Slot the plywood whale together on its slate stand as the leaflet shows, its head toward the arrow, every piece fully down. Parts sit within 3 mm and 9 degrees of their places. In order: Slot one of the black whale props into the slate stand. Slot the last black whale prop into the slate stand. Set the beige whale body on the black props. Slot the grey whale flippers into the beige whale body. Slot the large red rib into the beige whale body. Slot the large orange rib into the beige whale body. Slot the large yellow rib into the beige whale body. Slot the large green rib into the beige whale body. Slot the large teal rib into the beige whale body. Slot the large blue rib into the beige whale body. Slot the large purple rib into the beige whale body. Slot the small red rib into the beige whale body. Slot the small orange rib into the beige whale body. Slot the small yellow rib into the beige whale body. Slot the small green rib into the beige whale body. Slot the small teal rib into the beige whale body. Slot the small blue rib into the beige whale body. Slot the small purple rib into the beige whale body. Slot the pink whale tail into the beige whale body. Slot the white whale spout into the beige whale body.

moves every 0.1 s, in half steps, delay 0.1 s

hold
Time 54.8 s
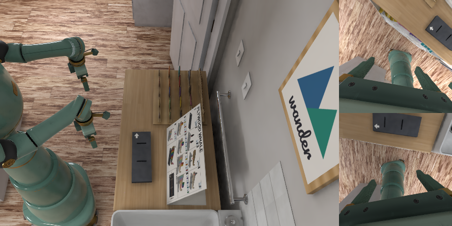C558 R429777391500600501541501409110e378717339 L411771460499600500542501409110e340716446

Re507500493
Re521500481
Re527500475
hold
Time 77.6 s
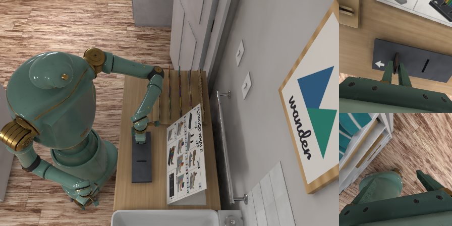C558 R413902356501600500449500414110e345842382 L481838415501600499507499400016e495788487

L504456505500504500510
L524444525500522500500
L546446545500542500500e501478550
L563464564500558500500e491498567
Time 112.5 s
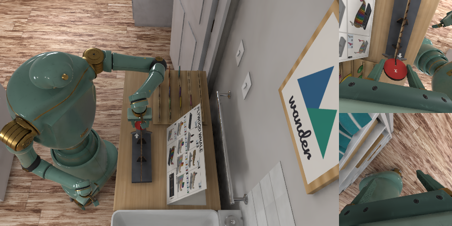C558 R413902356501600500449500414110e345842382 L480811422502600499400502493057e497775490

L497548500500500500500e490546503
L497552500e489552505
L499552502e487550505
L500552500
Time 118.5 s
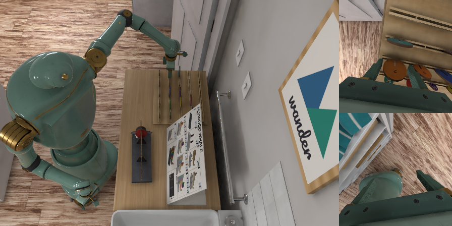C558 R413902356501600500449500414110e345842382 L516839536501600500503500400068e451758556

hold
L498498499500500500492
hold
hold
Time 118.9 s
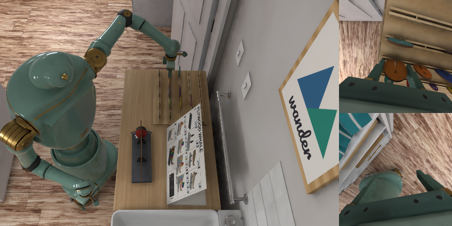C558 R413902356501600500449500414110e345842382 L516839536501600500503500400057e451758556

L500496500
L500474500500500500492
L500448500
L500422500e481490506
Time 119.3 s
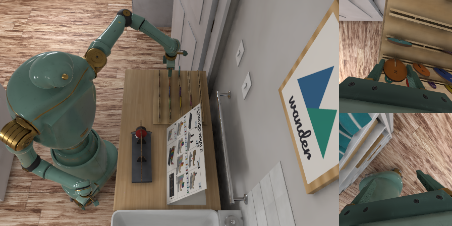C558 R413902356501600500449500414110e345842382 L516836536501600500503500400057e450758556

L499408494e481492506
L492410470500510500500
L484424440500522500500
L474448408502534501500
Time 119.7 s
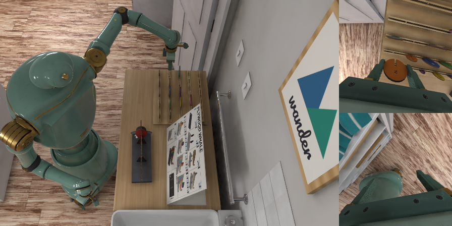C558 R413902356501600500449500414110e345842382 L514818532502600500499500400057e447755557

L468470386500542503500
L463482373499546502500
L463484373499548502500
L461484372499548502500
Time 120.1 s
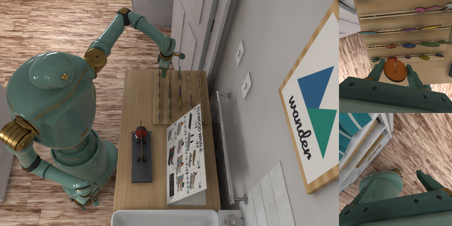C558 R413902356501600500449500414110e345842382 L508811508502600501469501405057e451756556

L461484372499548502500
L461484375499546502500
L463482373499546502500e592554435
L463482373499548502500e595548418
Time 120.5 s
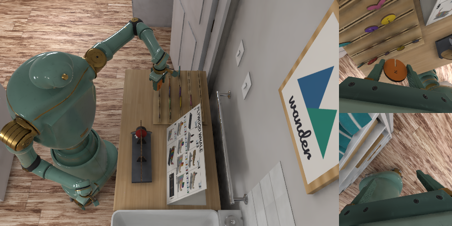C558 R413902356501600500449500414110e345842382 L499808482501600500439501421057e466764548

L463480376500548500500
L463482376500546500500
L463482376500546500500e576502382
L463484373497546500500e563482380
